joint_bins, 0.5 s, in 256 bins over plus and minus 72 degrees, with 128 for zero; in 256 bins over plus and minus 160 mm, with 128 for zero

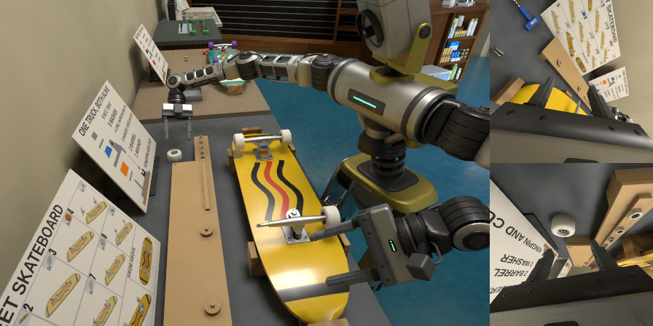R joints 78 68 -99 40 146 -83 60, 463 -514 84, 26 63 -73, -96 21 -16, 69. L joints 103 96 -106 132 -93 29 -125, 431 264 224, 71 -50 -50, 0 -70 71, 64. Torso joints 408. Base. Camera 704 509 645, -38 -74 -56, -89 46 -1

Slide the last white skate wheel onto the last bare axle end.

115 123 147 117 124 127 150 161 128 128 128 128 128 128 128 149 128 128 128 128
